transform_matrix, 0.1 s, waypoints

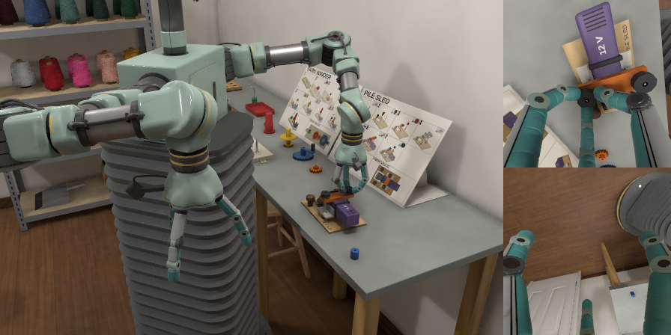R 326 -485 291, 0 0 -100, 0 100 0, 142, tips 0 -82 147, 71 41 147, -71 41 147. L 477 152 94, 0 0 -100, -62 -78 0, 20, tips 0 18 146, 16 -9 145, -15 -9 145. Base. Camera 647 -1017 732, -34 83 -44, 93 37 -3
right matrix: -1.000 0.000 -0.001 0.326 0.000 1.000 0.003 -0.485 0.001 0.003 -1.000 0.291; gripper: 0.142; thumb: 0.000 -0.082 0.147; index: 0.071 0.041 0.147; middle: -0.071 0.041 0.147
left matrix: 0.784 -0.620 0.003 0.477 -0.620 -0.784 0.001 0.152 0.002 -0.003 -1.000 0.094; gripper: 0.020; thumb: 0.000 0.018 0.146; index: 0.016 -0.009 0.145; middle: -0.015 -0.009 0.145
base: 0.000 0.000 0.000

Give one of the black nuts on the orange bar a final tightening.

right matrix: -1.000 0.000 -0.001 0.327 0.000 1.000 0.002 -0.485 0.001 0.002 -1.000 0.290
left matrix: 0.663 -0.748 -0.005 0.477 -0.748 -0.663 0.001 0.153 -0.004 0.003 -1.000 0.085; gripper: 0.006; thumb: 0.000 -0.004 0.133; index: -0.011 0.006 0.127; middle: 0.010 0.007 0.126
